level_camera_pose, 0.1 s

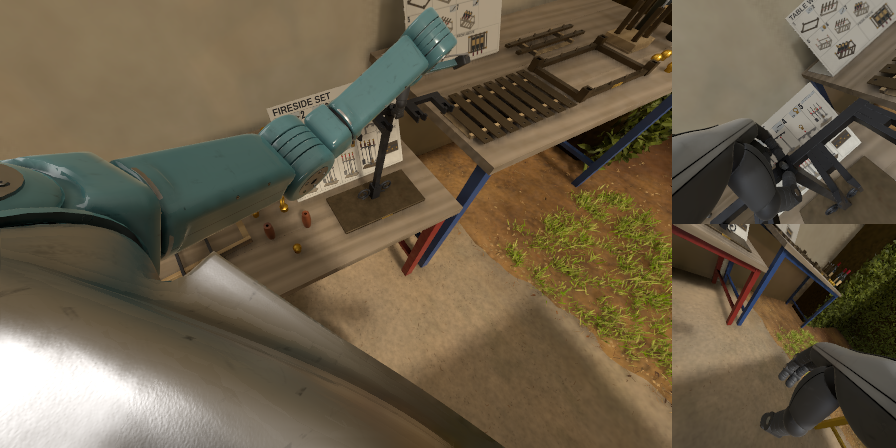R 375 687 -260, 0 100 -1, 55 1 84, 50, tips 15 14 125, 21 80 125, 4 79 125. L 125 419 563, 7 100 -1, 42 -4 -91, 8, tips 18 -31 107, 18 -63 109, 6 -45 63. Base. Head 33 59. Camera 1377, 0 85 52, 100 0 0
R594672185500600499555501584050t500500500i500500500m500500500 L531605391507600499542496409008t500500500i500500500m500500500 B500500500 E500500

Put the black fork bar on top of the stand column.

R594672185500600500555501584050 L531604391507600498542495409000t500483490i502516490
